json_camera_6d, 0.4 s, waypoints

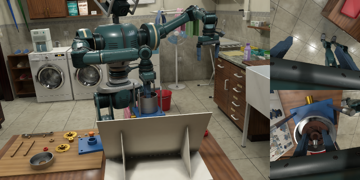R 60 23 1180, 7 94 33, -22 -31 93, 36. L 413 -187 1367, 6 94 33, -92 18 -35, 110. Base. Camera 1463, -6 -94 -33
{"right": {"position": [0.060, 0.023, 1.180], "rotation": [-0.973, 0.136, -0.185, -0.219, -0.309, 0.925], "gripper": 0.036}, "left": {"position": [0.413, -0.187, 1.367], "rotation": [0.388, 0.278, -0.879, -0.920, 0.180, -0.349], "gripper": 0.110}, "base": [0.000, 0.000, 0.000]}

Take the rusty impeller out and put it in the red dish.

{"right": {"position": [0.060, 0.023, 1.180], "rotation": [-0.973, 0.136, -0.185, -0.219, -0.309, 0.925], "gripper": 0.000}, "left": {"position": [0.412, -0.187, 1.367], "rotation": [0.388, 0.278, -0.879, -0.920, 0.180, -0.349], "gripper": 0.110}, "base": [0.000, 0.000, 0.000]}
